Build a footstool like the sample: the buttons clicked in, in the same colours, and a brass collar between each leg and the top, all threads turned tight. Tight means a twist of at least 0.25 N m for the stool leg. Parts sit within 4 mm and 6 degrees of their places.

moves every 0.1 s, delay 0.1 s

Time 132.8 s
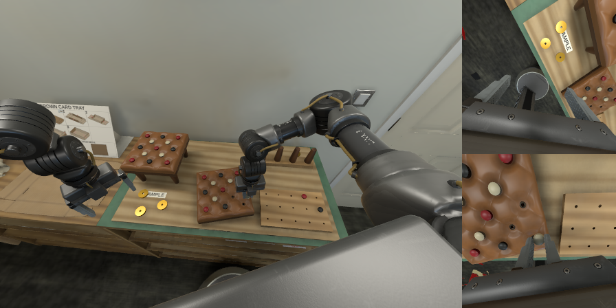C549 R516661330500600499599500512022e567566345 L412620304500600500571500570110e366527270 E484549

R471505508
R484512504
R495512502
R499506501
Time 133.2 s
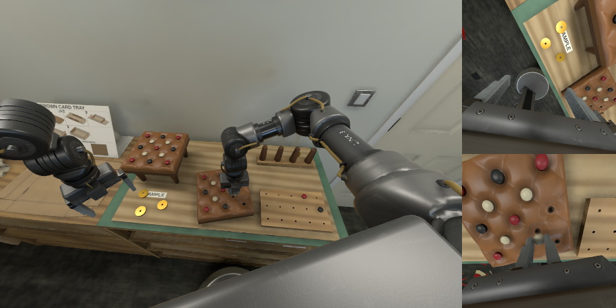C549 R506664333500600499599500512022e559568344 L412620304500600500571500570110e367527271 E484549

hold
hold
R500500500
hold
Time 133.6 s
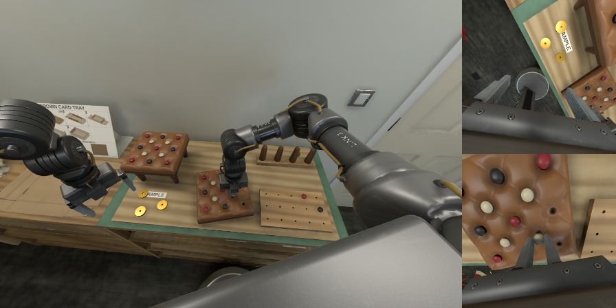C549 R506665333500600500599500512022e559569344 L411620304500600500571500570110e366527270 E484549

hold
hold
R501501499
R500503499
R500505499
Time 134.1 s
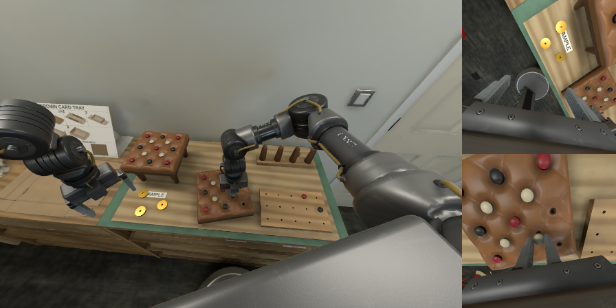C549 R506665333500600500599500512022e559569344 L411620304500600500571500570110e366527270 E484549

R500506500
R500506500
R500505500
R500505500
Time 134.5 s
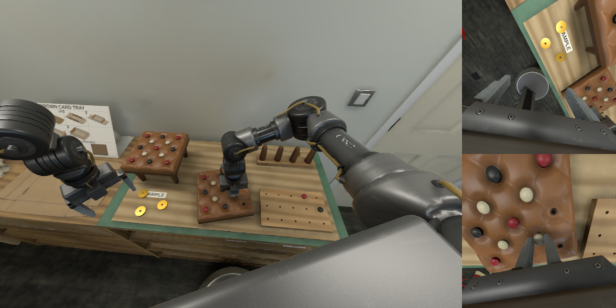C549 R506668333500600500599500512022e559571344 L411620304500600500571500570110e366527270 E484549

R500505500
R500506500
R500506500
R500506499
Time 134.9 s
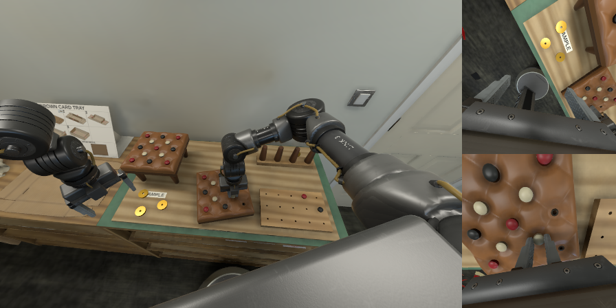C549 R506670333500600500599500512022e558572343 L411620304500600500571500570110e366527270 E484549

R500506499
R500505500
R500505500
R500506500
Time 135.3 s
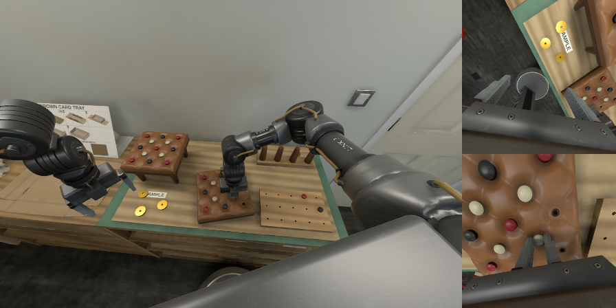C549 R506672333500600500599500512022e558574343 L411620304500600500571500570110e366527271 E484549

R500509500
R501511500
R500501501
hold
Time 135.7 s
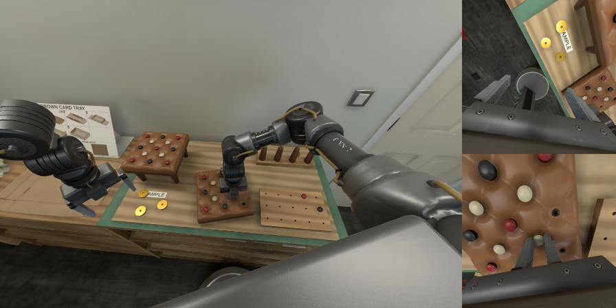C549 R506672334500600500599500512022e558574344 L411620304500600500571500570110e366527271 E484549

hold
hold
hold
hold
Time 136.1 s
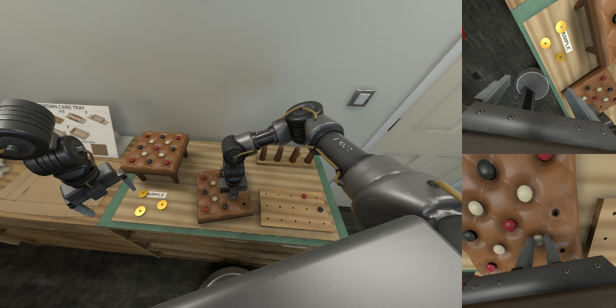C549 R506672333500600500599500512022e558574343 L411620304500600500571500570110e366527271 E484549

R500500501501500500510
hold
R500500500
hold
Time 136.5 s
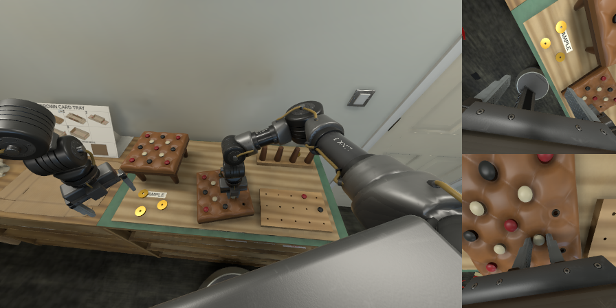C549 R506671334500600501599500512029e558574343 L411620304500600500571500570110e366527271 E484549

R501500500
R506491499
R513480498
R528480496
R545492494
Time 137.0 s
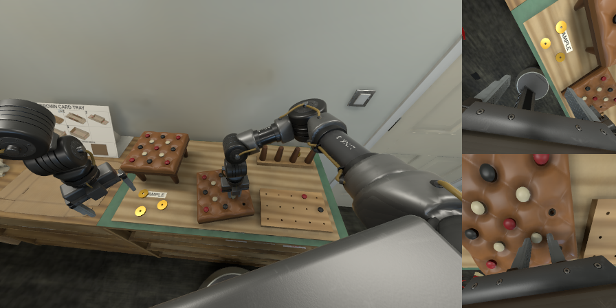C549 R509666333500600501599500512032e564570344 L412620304500600500571500570110e367527270 E484549

R557501493
R560503492
R559503492e557497490
R558503492e556494487
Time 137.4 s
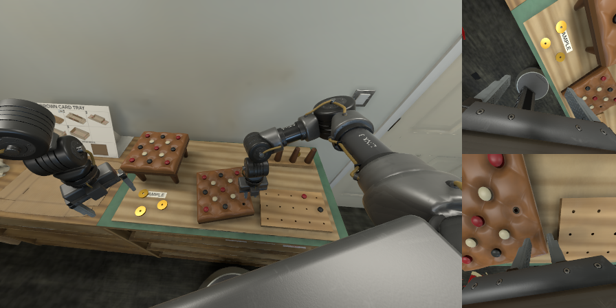C549 R530666330500600501599500512032e586569342 L411620304500600500571500570110e366527270 E484549

R558502493e557495482
R558502492
R559502492
R559503492
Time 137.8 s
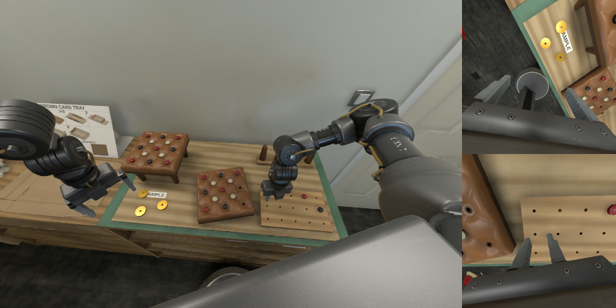C549 R554667327500600500599500512032e610568333 L412620304500600500571500570110e366527271 E484549

R559503493
R557503493
R557502493
R557502492
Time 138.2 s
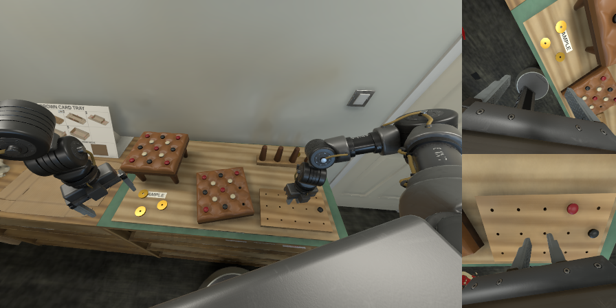C549 R577669324500600500599500513032e631566317 L411620304500600500571500570110e366527270 E484549

R554502492
R550502493
R540502495
R530501497
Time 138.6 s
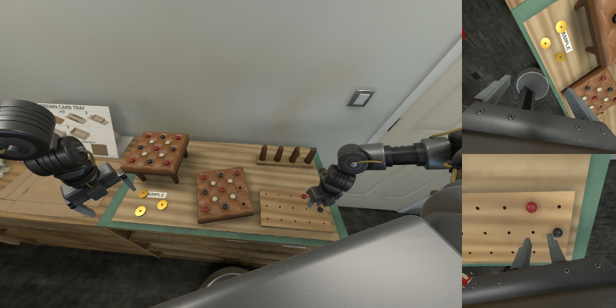C549 R598669321500600500599500512032e644562301 L411620304500600500571500570110e366527271 E484549

R518500498
R509500500
hold
hold
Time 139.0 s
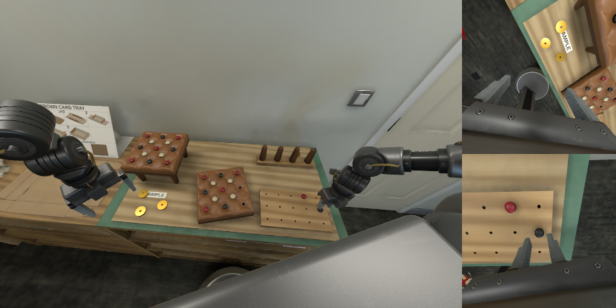C549 R605670321500600500599500512032e647561297 L411620304500600500571500570110e366527271 E484549

hold
R500507499e500507500
R500514499
R500517499
R499515501
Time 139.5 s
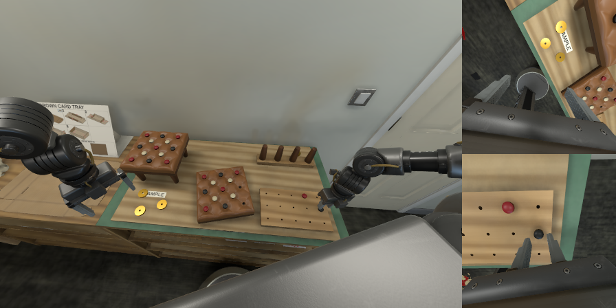C549 R605672321500600500599500512032e646562298 L411618304500600500571500570110e366526270 E484549

R500514500
R500510500
hold
hold
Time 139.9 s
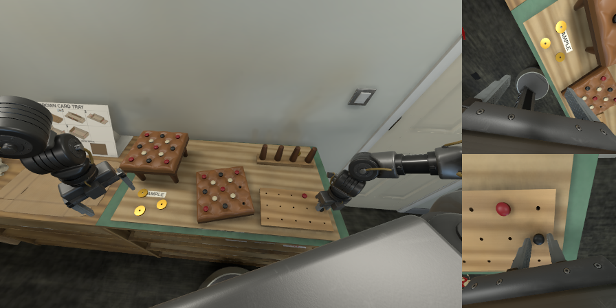C549 R605676320500600500599500512032e645564299 L411618304500600500571500570110e366526270 E484549

hold
R500500500500500500468
hold
hold
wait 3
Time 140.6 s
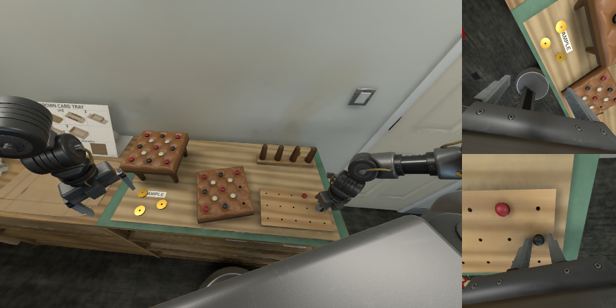C549 R605677321500600500599500512032e645564299 L411618304500600500571500570110e366526270 E484549

hold
hold
hold
hold
R497484500
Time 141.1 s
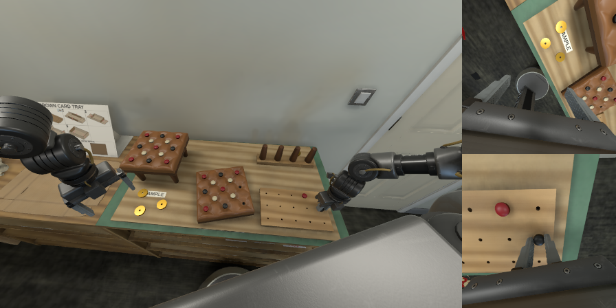C549 R605677321500600500599500512022e645564299 L411618304500600500571500570110e366526270 E484549

R491471502
R473472507
R456485512
R445492516e466505547
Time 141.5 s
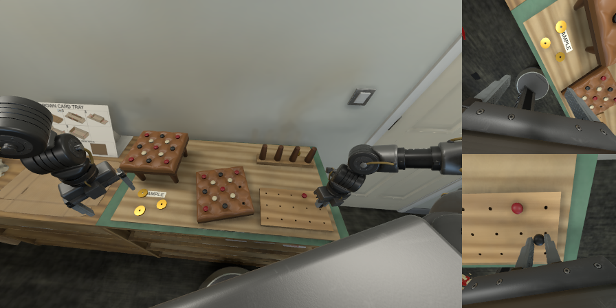C549 R595668323500600501599500512022e642563304 L411618304500600500571500570110e366526271 E484549

R443494517
R443494516
R444494514
R444494514
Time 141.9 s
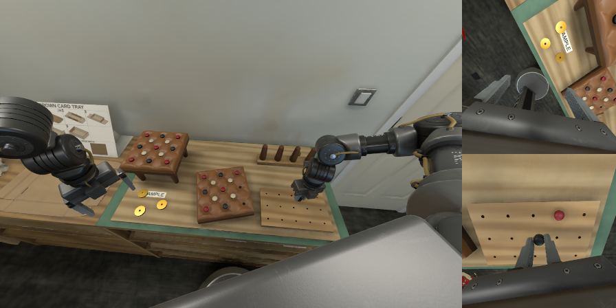C549 R573665329500600500599500512022e626565322 L411619304500600500571500570110e366526270 E484549

R444494515
R444494516
R444494516e446499529
R444494515e445496526
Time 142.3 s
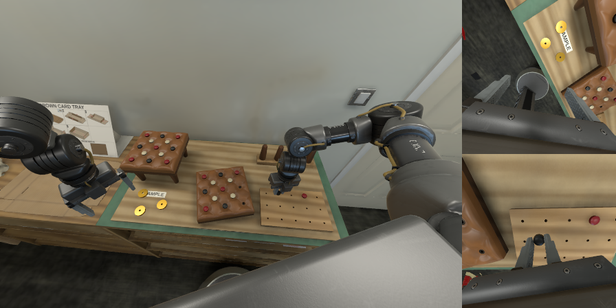C549 R551663336500600500599500512022e605567335 L411618304500600500571500570110e366526270 E484549

R445494515e446498521
R445494514e448501516
R446494515e448499513
R449494514
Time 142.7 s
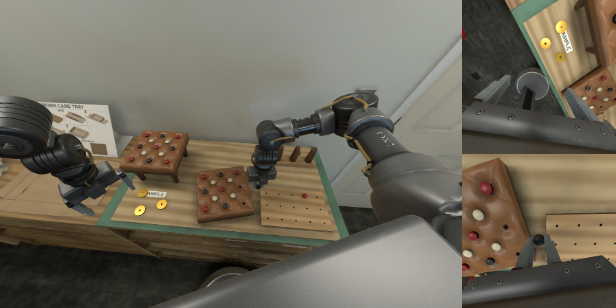C549 R529661342500600500599500512022e583566343 L411618304500600500571500570110e366526270 E484549

R455497513
R469504508
R483511504
R494511502
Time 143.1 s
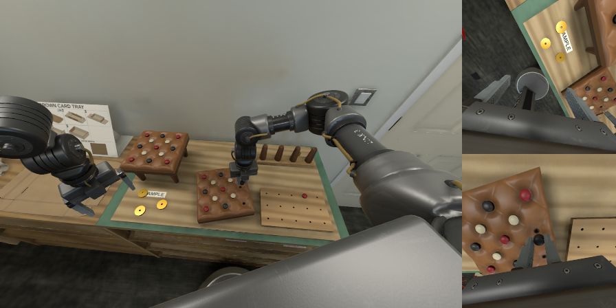C549 R515662345500600500599500512022e570567344 L412618304500600500571500570110e367526270 E484549

R499506501
R501502500
hold
hold
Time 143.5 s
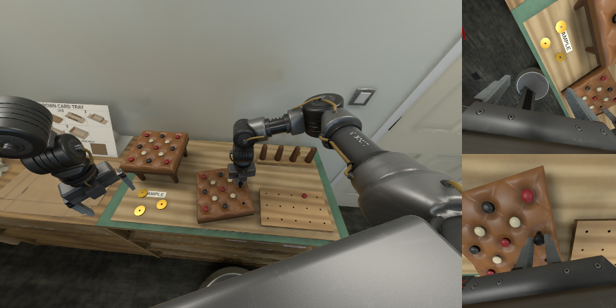C549 R514663346500600500599500512022e569568344 L411618304500600500571500570110e366526270 E484549

hold
R500500500
hold
hold
R500501499
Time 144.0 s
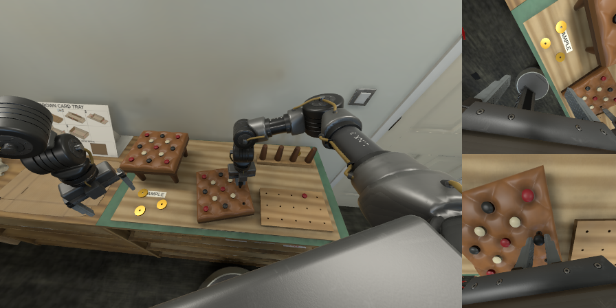C549 R514663346500600500599500512022e569568344 L411618304500600500571500570110e366526270 E484549

R500503499
R500505499
R500506500
R500506500
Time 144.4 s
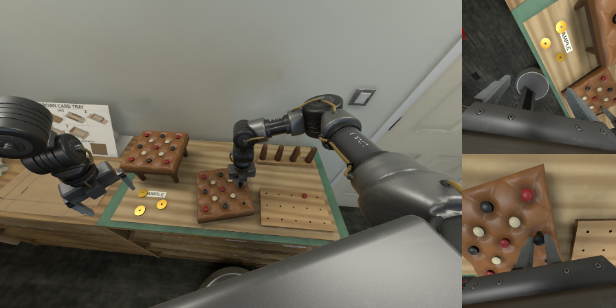C549 R514665345500600500599500512022e569570344 L411618304500600500571500570110e366526270 E484549

R500506500
R500505500
R500505500
R500505500
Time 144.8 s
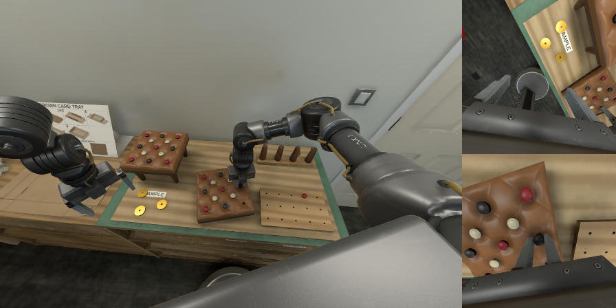C549 R514667345500600500599500512022e568571344 L411618304500600500571500570110e366526270 E484549

R500506500
R500506500
R500506500
R500505500
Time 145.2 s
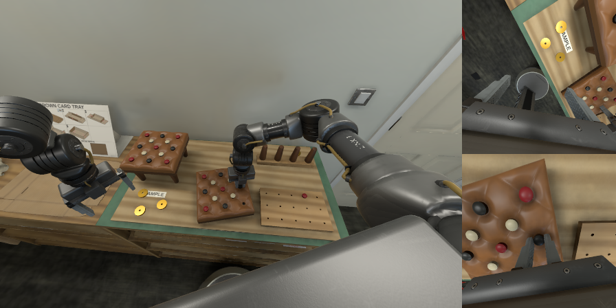C549 R514670345500600500599500512022e568573343 L411618304500600500571500570110e366526270 E484549

R500505499
R500508499
R500509499
R500511499
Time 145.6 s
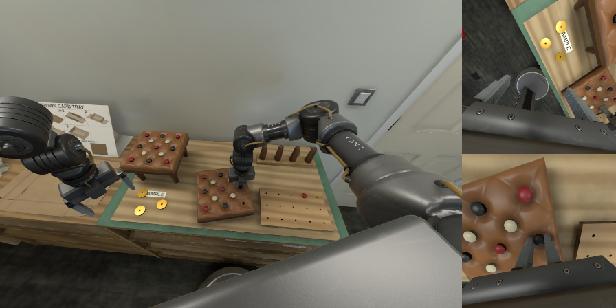C549 R514670346500600501599500512022e568573344 L411618304500600500571500570110e366526271 E484549

R500514499
R500500500
hold
R499499501
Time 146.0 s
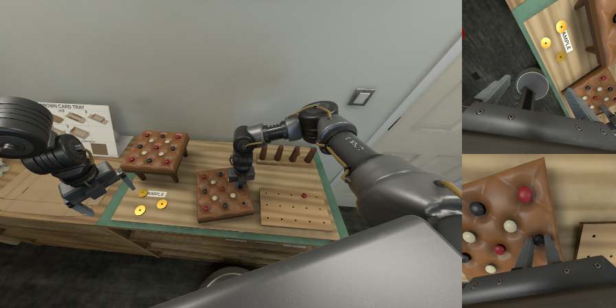C549 R514670346500600501599500512022e568573344 L411618304500600500571500570110e366526270 E484549

hold
hold
hold
R499499500500500500510
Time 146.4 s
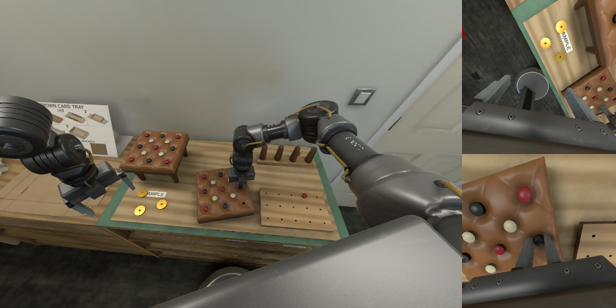C549 R514670346500600500599500512022e568573344 L411618304500600500571500570110e366526270 E484549

hold
hold
hold
R502493499
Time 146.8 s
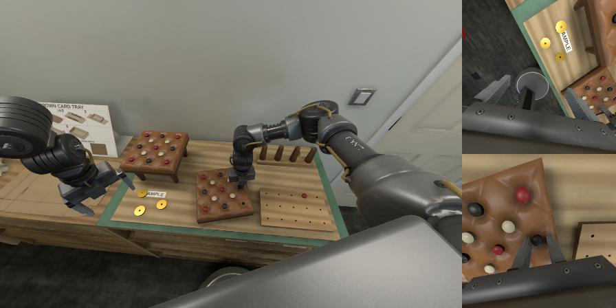C549 R514670346500600500599500512031e567573343 L411618304500600500571500570110e366526270 E484549

R508482498
R523479497
R542489495
R556499494
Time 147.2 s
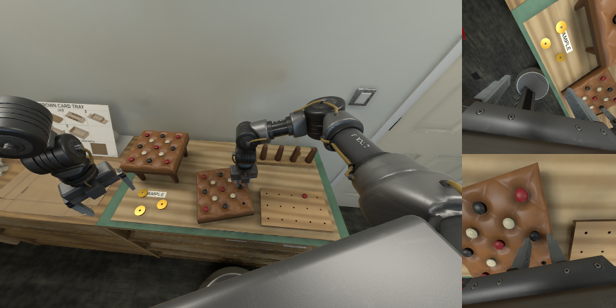C549 R523664344500600501599500512032e578569343 L412618304501600500571500570110e367526270 E484549

R560503493
R560503493
R559504493e555493482
R558503493e553492479
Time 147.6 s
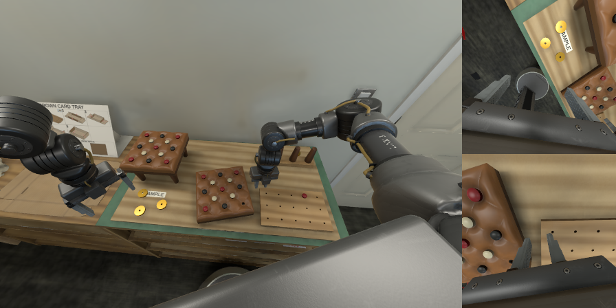C549 R546666342500600500599500512032e600568337 L411618304500600500571500570110e366526270 E484549

R558503493
R559503493
R560503493
R558503493
